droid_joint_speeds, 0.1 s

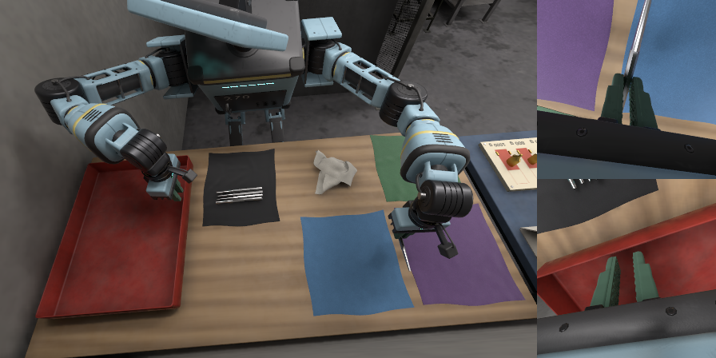R joints 146 46 -102 104 -73 91 -26, 505 -230 954, 0 0 -100, 99 -12 0, 17. L joints 129 34 -87 48 -91 97 10, 674 373 926, 2 0 -100, -6 -100 -1, 9. Torso joints 325. Base. Camera 862 28 1597, -51 1 -86, 8 100 -4

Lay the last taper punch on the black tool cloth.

[-0.06, -0.03, -0.01, -0.13, -0.03, -0.01, -0.14, 0.84, 0.01, 0.09, -0.05, 0.81, 0.18, 0.02, 0.07, 1.00, 0.014, 0.000, 0.000, 0.00]
